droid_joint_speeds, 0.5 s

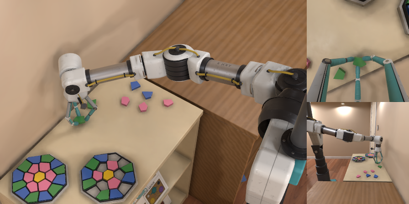R joints 75 14 -83 50 75 -82 13, 742 -136 21, 0 0 -100, 92 39 0, 29, tips 0 -20 198, 20 12 199, -17 10 199. Torso joints 353. Base. Camera 54 676 1418, 26 -57 -78, -90 -43 1

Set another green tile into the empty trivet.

[0.05, 0.23, -0.11, 0.60, 0.06, -0.04, -0.77, 0.92, 0.000, 0.000, 0.000, 0.000, 0.000, 0.000, 0.000, 0.000, 0.000, -0.001, 0.000, 0.000, 0.000]
